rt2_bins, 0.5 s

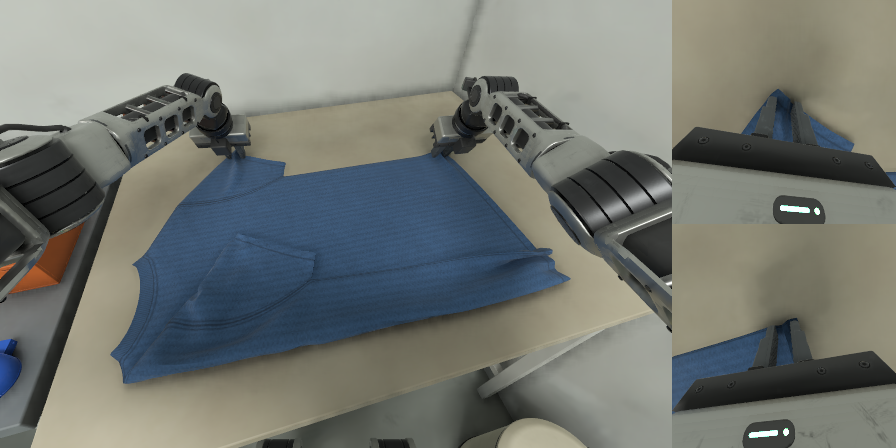R 720 -255 452, 49 8 -87, 16 -99 0, 19. L 713 242 451, 48 4 -87, 8 -100 0, 22. Base. Head 0 48. Camera 118 0 858, 67 0 -74, 0 -100 0

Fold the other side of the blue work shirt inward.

0 128 128 129 128 128 129 229 128 128 128 128 127 128 223 128 128 128 128 128
